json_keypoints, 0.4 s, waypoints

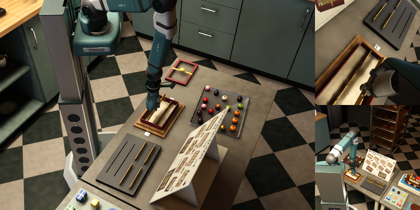R 324 -131 69, 33 50 -80, -52 -61 -60, 0, tips 19 51 123, 21 42 67, 5 47 119. Base. Camera 228 -1265 1231, 6 70 -71, 100 -6 2
{"arm": {"points": [283.8, -190.4, 165.0, 328.9, -124.4, 75.0, 318.6, -136.7, 63.0], "thumb": [19.4, 50.5, 122.8], "index": [20.7, 42.4, 67.5], "middle": [5.0, 47.3, 119.2]}, "base": [0.0, 0.0, 0.000]}

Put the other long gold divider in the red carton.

{"arm": {"points": [284.9, -189.5, 150.0, 329.4, -123.1, 60.0, 319.2, -135.5, 48.0], "thumb": [19.0, 63.8, 117.1], "index": [20.1, 37.3, 67.8], "middle": [5.0, 48.7, 120.1]}, "base": [0.2, 0.0, 0.000]}
